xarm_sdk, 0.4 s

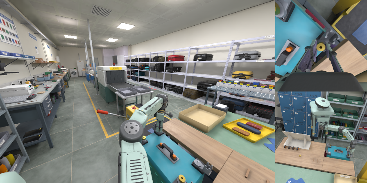R 818 292 53, 0 0 -100, 93 36 0, 25. Base. Head 37 17. Camera 230 56 536, 76 58 -29, 61 -80 0
arm.set_servo_cartesian([818.4, 291.8, 52.9, 179.9, -0.2, 111.3])
arm.set_gripper_position(179)
base.move(0.0, 0.0, 0.0)
head.move(37.2, 16.8)

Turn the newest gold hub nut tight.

arm.set_servo_cartesian([818.4, 291.7, 52.9, 179.9, -0.1, 60.6])
arm.set_gripper_position(250)
